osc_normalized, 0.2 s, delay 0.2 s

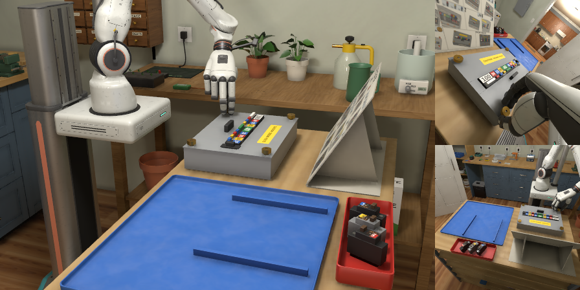R 408 166 94, -1 0 -100, 27 -96 0, 30, tips 21 41 177, 33 92 178, 9 92 177, -14 56 91, -31 57 82. Base. Camera 950 -1406 599, -32 87 -36, 94 34 -2

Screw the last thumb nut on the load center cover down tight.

[-0.009, 0.001, -0.002, -0.005, 0.001, 0.165, 0.68, 0.001, -0.014, 0.000, 0.000, -0.016, 0.000, 0.000, -0.028, 0.003, 0.000, 0.000, 0.000, 0.000, 0.000, 0.000, 0.000, 0.000, 0.000]
